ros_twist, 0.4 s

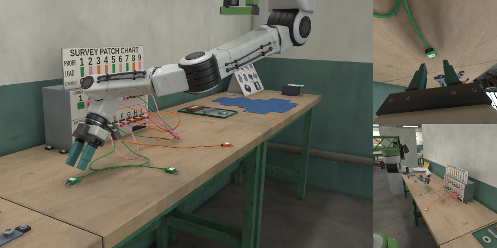R 797 464 60, 6 57 -82, -99 10 0, 42. Base. Camera -16 1195 449, 50 -83 -24, -86 -52 2

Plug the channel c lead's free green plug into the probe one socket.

twist: {linear: {x: 0.021, y: 0.004, z: -0.079}, angular: {x: 0.02, y: 0.02, z: 0.41}}
gripper: {position: 0.010}
cmd_vel: {linear: {x: 0.000, y: 0.000}, angular: {z: 0.000}}
